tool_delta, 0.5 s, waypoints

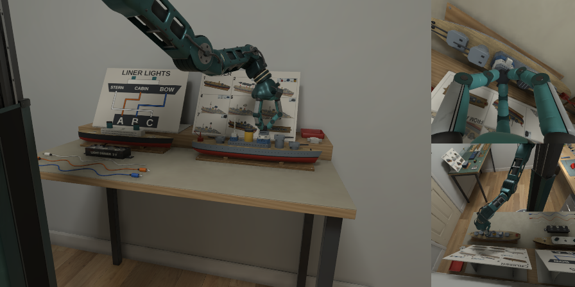R 175 183 958, 0 100 0, -97 0 23, 17, tips 0 -16 150, 15 8 151, -15 9 151. Base. Camera 322, 1 26 97, 100 -2 0

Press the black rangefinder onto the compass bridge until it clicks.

R500500512500500500511t500529481i461480467m539480465 B500500500
